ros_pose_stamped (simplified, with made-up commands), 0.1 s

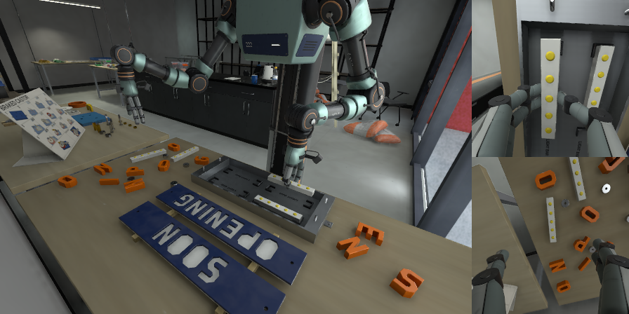R 528 -334 203, 0 0 -100, 0 100 0, 126, tips 0 -75 146, 12 74 147, -12 74 147. L 210 267 65, -3 -1 -100, 97 26 -3, 18, tips 0 16 144, 12 -19 146, -12 -18 146. Base. Camera 746 618 479, -56 -68 -46, -78 62 3
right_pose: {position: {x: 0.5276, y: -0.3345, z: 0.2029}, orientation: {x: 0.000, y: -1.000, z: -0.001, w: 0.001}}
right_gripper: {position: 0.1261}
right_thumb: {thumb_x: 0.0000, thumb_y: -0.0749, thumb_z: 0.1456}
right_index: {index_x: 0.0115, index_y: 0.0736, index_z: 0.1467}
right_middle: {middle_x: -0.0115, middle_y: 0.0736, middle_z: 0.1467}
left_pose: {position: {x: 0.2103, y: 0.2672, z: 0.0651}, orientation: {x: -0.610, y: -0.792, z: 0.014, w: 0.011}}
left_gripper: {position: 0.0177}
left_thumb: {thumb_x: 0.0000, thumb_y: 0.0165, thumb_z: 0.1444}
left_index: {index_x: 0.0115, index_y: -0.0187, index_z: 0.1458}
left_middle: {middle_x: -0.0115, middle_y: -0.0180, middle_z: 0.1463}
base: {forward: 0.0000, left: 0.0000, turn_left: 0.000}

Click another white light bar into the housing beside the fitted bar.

right_pose: {position: {x: 0.5279, y: -0.3342, z: 0.2028}, orientation: {x: 0.000, y: -1.000, z: -0.001, w: 0.001}}
left_pose: {position: {x: 0.2099, y: 0.2671, z: 0.0501}, orientation: {x: -0.612, y: -0.791, z: 0.013, w: 0.011}}
left_gripper: {position: 0.0027}
left_thumb: {thumb_x: 0.0000, thumb_y: -0.0138, thumb_z: 0.1274}
left_index: {index_x: 0.0115, index_y: 0.0057, index_z: 0.1352}
left_middle: {middle_x: -0.0115, middle_y: 0.0078, middle_z: 0.1344}
base: {forward: 0.0000, left: -0.0001, turn_left: 0.000}
